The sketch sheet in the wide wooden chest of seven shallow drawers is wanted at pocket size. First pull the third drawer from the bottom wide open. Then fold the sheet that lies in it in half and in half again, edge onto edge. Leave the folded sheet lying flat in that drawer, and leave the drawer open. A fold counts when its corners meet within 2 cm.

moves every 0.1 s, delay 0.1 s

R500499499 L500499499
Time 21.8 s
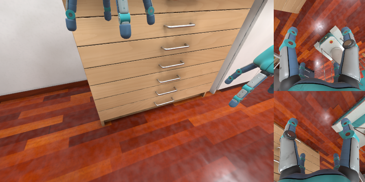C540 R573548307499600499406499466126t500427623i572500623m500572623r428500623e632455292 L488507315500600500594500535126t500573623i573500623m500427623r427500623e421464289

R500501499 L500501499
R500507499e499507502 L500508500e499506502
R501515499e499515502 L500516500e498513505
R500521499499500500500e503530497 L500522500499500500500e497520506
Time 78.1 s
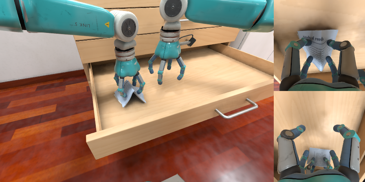C540 R525560347505600502454504411092t500447623i553500623m500553623r447500623e592508324 L492570339506600502544495590052t500532623i533500623m500467623r466500623e437497290

Lt500494500i495500500m500505500r505500500
Lt500494500i495500500r505500500
Lt500494500i495500500m500505500r505500500
Lt500494500i495500500m500505500r505500500
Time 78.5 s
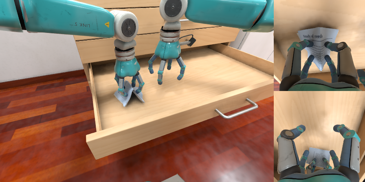C540 R525560347505600502454504411092t500447623i553500623m500553623r447500623e592508324 L492570339506600502544495590040t500525623i528500623m500471623r472500623e437497290

Lt500494500i495500500r505500500
Lt500494500i495500500m500505500r505500500
Lt500494500i495500500m500505500r505500500
Lt500494500i495500500m500505500r505500500
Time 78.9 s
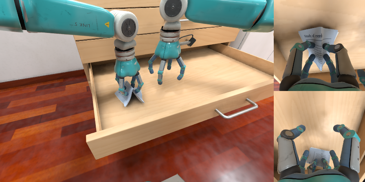C540 R525560347505600502454504411092t500447623i553500623m500553623r447500623e592508324 L492570339506600502544495590030t500519624i523500623m500475623r476500623e437497290

Lt500494500i494500500m500505500r505500500
Lt500494500i494500500m500505500r506500500
Lt500494500i494500500m500505500r506500500
Lt500493500i494500500m500506500r506500500
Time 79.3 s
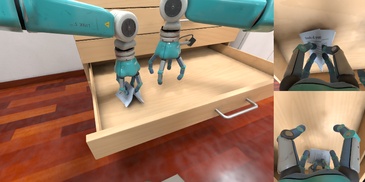C540 R525560347505600502454504411092t500447623i553500623m500553623r447500623e592508324 L492570339506600502544495590017t500511624i517500624m500481623r482500624e437497290

Lt500493499i493500499m500506499r506500499
Lt500493499i493500499m500506500r506500500
Lt500493499i493500499m500506500r506500500
Lt500493499i493500499m500506500r505500500
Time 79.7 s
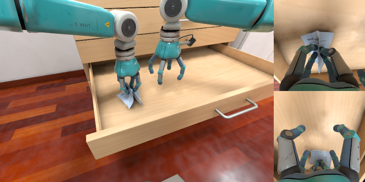C540 R525560347505600502454504411092t500447623i553500623m500553623r447500623e592508324 L492570339506600502544495590007t500506625i513500625m500486624r489500624e437497290

Lt500497498i492500498m500507499r506500499
Li490500498m500509498r507500499
Li494500497m500509498r507500499
Lm500504498r508500501
